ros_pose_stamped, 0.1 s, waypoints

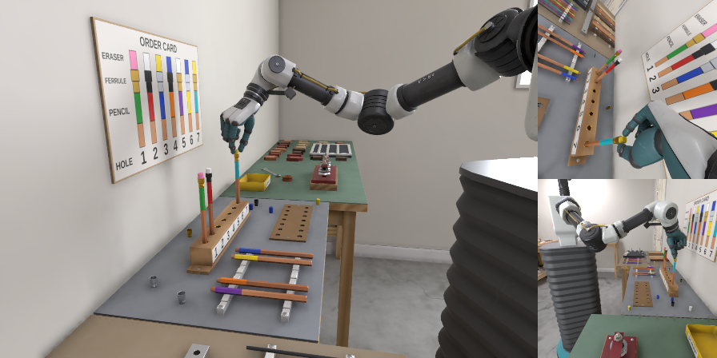R 505 -529 1089, 13 -17 -98, 79 61 0, 5, tips 15 32 124, 16 60 126, 7 44 71, -10 41 62, -21 39 57. Base. Camera 612 414 1254, -20 -95 -26, -98 21 -1
pose: {position: {x: 0.5050, y: -0.5290, z: 1.0891}, orientation: {x: 0.440, y: 0.892, z: -0.048, w: 0.096}}
gripper: {position: 0.0050}
thumb: {thumb_x: 0.0148, thumb_y: 0.0318, thumb_z: 0.1242}
index: {index_x: 0.0158, index_y: 0.0596, index_z: 0.1257}
middle: {middle_x: 0.0066, middle_y: 0.0440, middle_z: 0.0707}
ring: {ring_x: -0.0097, ring_y: 0.0407, ring_z: 0.0623}
little: {little_x: -0.0210, little_y: 0.0392, little_z: 0.0566}
base: {forward: 0.0000, left: 0.0000, turn_left: 0.000}

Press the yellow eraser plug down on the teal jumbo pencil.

pose: {position: {x: 0.5070, y: -0.5294, z: 1.1011}, orientation: {x: 0.442, y: 0.894, z: -0.030, w: 0.065}}
gripper: {position: 0.0053}
thumb: {thumb_x: 0.0151, thumb_y: 0.0320, thumb_z: 0.1239}
index: {index_x: 0.0148, index_y: 0.0622, index_z: 0.1256}
middle: {middle_x: 0.0066, middle_y: 0.0441, middle_z: 0.0737}
ring: {ring_x: -0.0097, ring_y: 0.0406, ring_z: 0.0652}
little: {little_x: -0.0215, little_y: 0.0394, little_z: 0.0581}
